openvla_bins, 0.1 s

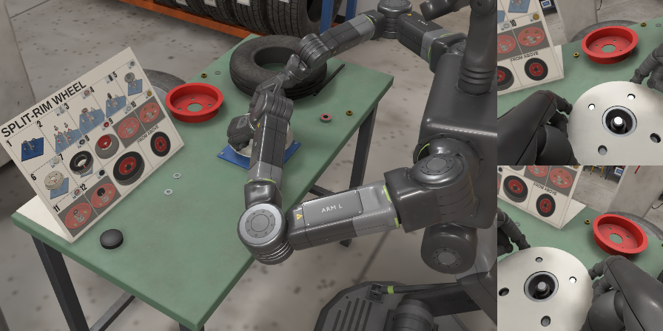R 52 -127 1460, -7 95 32, -92 -19 35, 65, tips 8 -9 123, 11 99 125, 6 45 64, -10 42 57, -22 42 52. L 7 -58 1379, 22 50 84, 92 18 -35, 60, tips 5 3 124, 11 -98 125, 6 -45 63, -10 -43 56, -22 -42 51. Base. Camera 940, 0 -75 -66

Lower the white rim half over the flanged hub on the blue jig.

128 129 128 129 127 129 131 128 129 128 128 127 128 128 128 128 128 128 128 128 128 128 128 128 128 128 127 129 119 128 128 128 128 128 128 128 128 128 128 128 128 128 128 128 128 128 128
